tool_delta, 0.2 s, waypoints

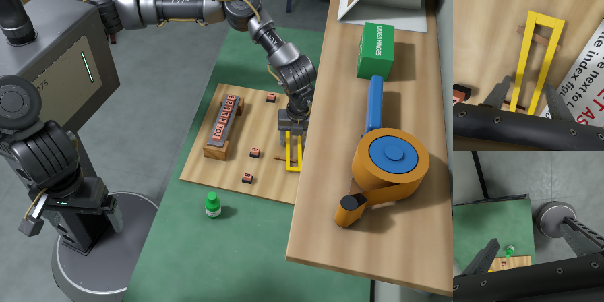R -275 693 383, 1 100 0, -99 1 11, 110. L 183 1036 844, 0 100 0, 100 0 -8, 62. Camera 1070, -2 79 62, 100 3 0

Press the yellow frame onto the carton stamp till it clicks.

R500500500 L500500501500500500460
